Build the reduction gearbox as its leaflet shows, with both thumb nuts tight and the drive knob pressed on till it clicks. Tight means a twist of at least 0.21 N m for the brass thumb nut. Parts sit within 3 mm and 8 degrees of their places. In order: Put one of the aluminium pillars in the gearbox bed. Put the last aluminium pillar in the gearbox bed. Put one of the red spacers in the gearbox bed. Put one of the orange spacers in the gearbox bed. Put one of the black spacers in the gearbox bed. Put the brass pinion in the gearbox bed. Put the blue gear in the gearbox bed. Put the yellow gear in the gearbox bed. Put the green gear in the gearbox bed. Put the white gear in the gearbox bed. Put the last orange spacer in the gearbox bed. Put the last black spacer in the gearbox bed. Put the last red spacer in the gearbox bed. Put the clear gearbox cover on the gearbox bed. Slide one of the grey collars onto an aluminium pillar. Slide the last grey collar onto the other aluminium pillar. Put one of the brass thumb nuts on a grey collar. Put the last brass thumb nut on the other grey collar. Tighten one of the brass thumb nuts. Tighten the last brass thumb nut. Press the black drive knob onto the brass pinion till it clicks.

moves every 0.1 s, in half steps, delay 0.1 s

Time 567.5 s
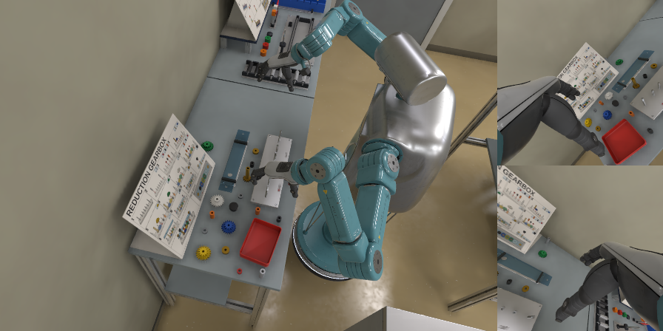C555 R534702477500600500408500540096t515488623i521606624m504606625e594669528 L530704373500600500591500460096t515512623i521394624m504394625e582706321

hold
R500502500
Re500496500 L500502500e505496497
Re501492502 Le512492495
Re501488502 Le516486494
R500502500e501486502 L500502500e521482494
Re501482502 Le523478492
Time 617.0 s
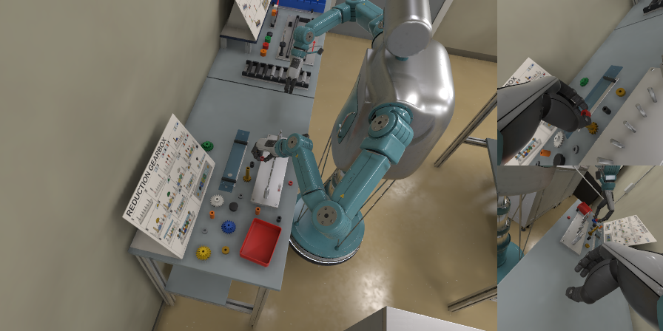C555 R560757533500600500461500408034t515522624i521572626m504571625e625698596 L529761440492600505586510450009t515466625i522440626m504444625e569713352

L546526521491518488500i499508497
L523538511
L509534504
L502518502t500494498i499506498m501501499
hold
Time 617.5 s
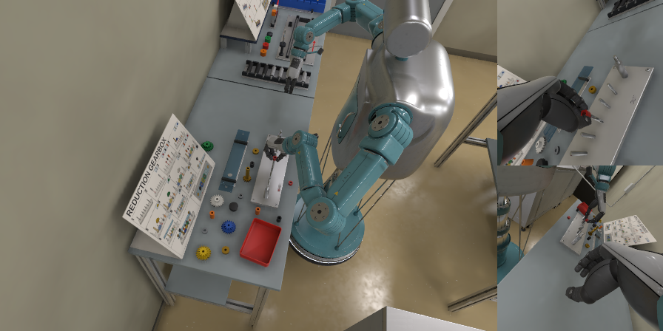C555 R560757533500600500461500408034t515522624i521572626m504571625e625698596 L540768445500600500579499438009t515466625i522441625m504445625e567717356

hold
Lt501493498i499505499m500501500
L498502500502500498500
L496506501503500495500
L494508501501500496500t501492498i500506498m500502499
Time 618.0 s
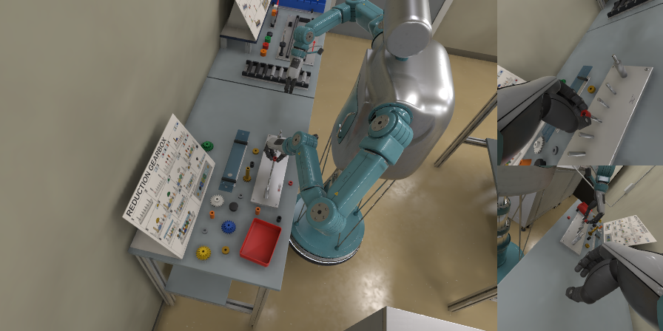C555 R560757533500600500461500408034t515522624i521572626m504571625e625698596 L540769445501600500579499438010t514467625i521440626m504444625e567717356

L496506501
L500506500i500507498
L500508500
L500508500t502492498
L500508500
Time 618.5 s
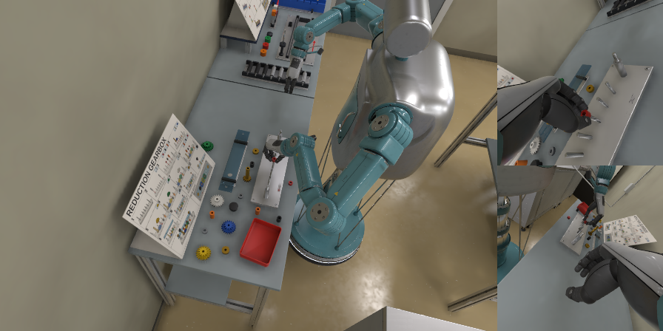C555 R560757533500600500461500408034t515522624i521572626m504571625e625698596 L539771445503600501579498438010t514467625i522440626m504444625e567718357

L500508500
hold
hold
hold
L502512500502500500500
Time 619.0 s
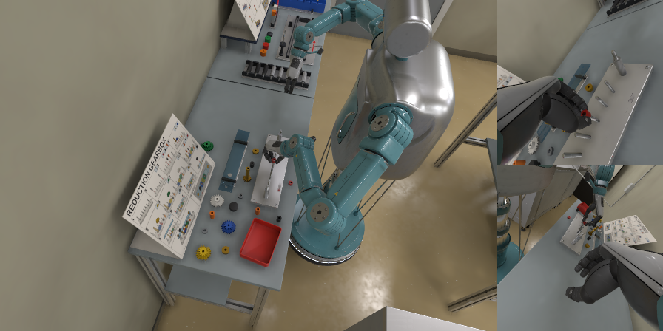C555 R560757533500600500461500408034t515522624i521572626m504571625e625698596 L539772445503600501579498438010t515467625i522440626m504444625e568718357

L502528500502500502500
L502546500505500505500
L504554499505500505500
L504544499503500503500
L502526500
